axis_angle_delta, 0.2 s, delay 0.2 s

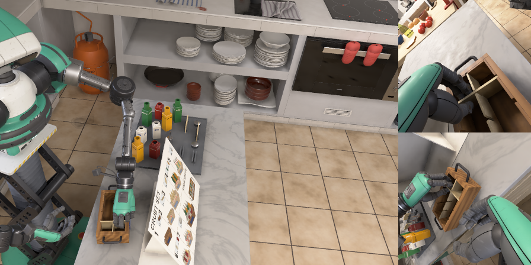R 323 -194 139, -2 100 -7, 68 -4 -74, 30, tips 15 24 125, 21 70 125, 4 69 125, -12 70 122, -28 72 109. L 473 -101 51, 3 -8 -100, -37 93 -8, 2, tips 15 -37 124, 24 -55 125, 6 -54 125, -10 -43 56, -22 -42 50. Base. Camera 917 -818 1232, -19 73 -66, 94 32 9

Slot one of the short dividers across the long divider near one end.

right gripper: 3.0; thumb: 0.0 0.0 0.0; middle: 0.0 0.0 0.0; ring: 0.0 0.0 0.0; little: 0.0 -0.1 0.0
left position: 0.0 0.0 0.1; gripper: 1.1; thumb: 0.0 0.4 0.0; index: 0.0 -0.5 0.0; middle: 0.0 -0.4 0.0; ring: 0.0 0.0 0.1; little: 0.0 0.0 0.1
base: 0.0 0.0 0.0
